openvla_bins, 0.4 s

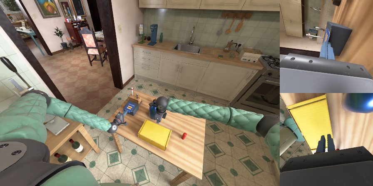R 145 220 803, 0 74 67, 46 -60 66, 8. L -128 174 979, 47 -52 71, -4 79 61, 0. Base. Camera 1624, 0 -74 -67

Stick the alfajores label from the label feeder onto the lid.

128 128 129 128 128 128 21 128 116 117 128 128 128 0 128 128 128
